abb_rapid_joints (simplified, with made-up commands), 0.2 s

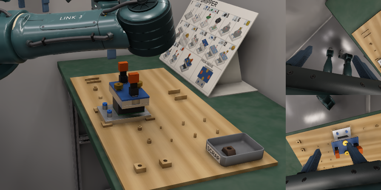R joints 109 70 -84 125 -71 105 -87, 338 -280 221, 1 0 -100, 58 82 0, 70. L joints 116 35 -98 87 -69 98 -128, 489 169 255, 0 0 -100, 0 -100 0, 110. Torso joints 328. Base. Camera -336 -853 484, 75 52 -40, 57 -82 1
T_ROB_R: MoveAbsJ [109.0,70.0,-84.5,124.9,-71.1,104.9,-86.9], v10, fine, tool0;
T_ROB_R: g_MoveTo 70.2;
T_ROB_L: MoveAbsJ [115.6,34.8,-98.2,86.6,-69.5,97.8,-128.3], v10, fine, tool0;
T_ROB_L: g_MoveTo 110.0;
Set_torso [327.5];
Set_base [0.0,0.0,0.0];

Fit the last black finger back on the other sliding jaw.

Stop;
